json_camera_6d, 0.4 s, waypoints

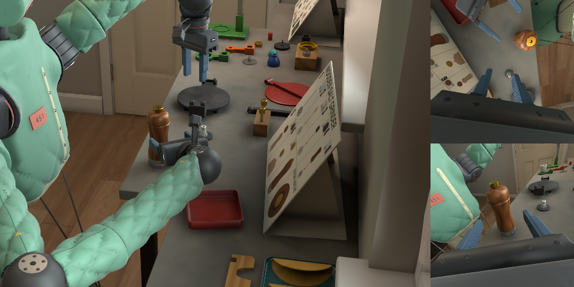R -113 -10 1807, -41 -29 87, 91 -19 36, 84. L -51 -176 1809, -2 86 51, -77 -34 55, 42. Camera 1020, 2 -86 -50
{"right": {"position": [-0.113, -0.010, 1.807], "rotation": [-0.063, -0.939, -0.339, 0.912, -0.192, 0.363], "gripper": 0.084}, "left": {"position": [-0.051, -0.176, 1.809], "rotation": [-0.643, 0.379, -0.665, -0.765, -0.338, 0.548], "gripper": 0.042}}

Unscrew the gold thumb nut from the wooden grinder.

{"right": {"position": [-0.117, -0.012, 1.813], "rotation": [-0.063, -0.939, -0.338, 0.911, -0.193, 0.364], "gripper": 0.084}, "left": {"position": [-0.144, -0.132, 1.816], "rotation": [-0.891, 0.215, -0.401, -0.454, -0.461, 0.762], "gripper": 0.042}}
